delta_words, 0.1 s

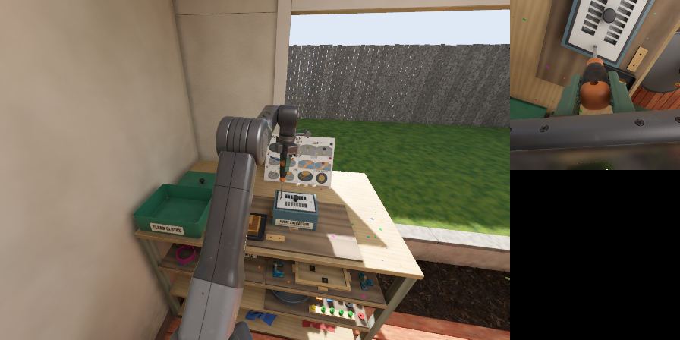R 127 431 738, 0 100 0, 32 0 -95, 31. Camera 1577, 0 52 86, 100 0 0

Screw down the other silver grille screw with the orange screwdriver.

R down 3 near 2 cw 30 close 10
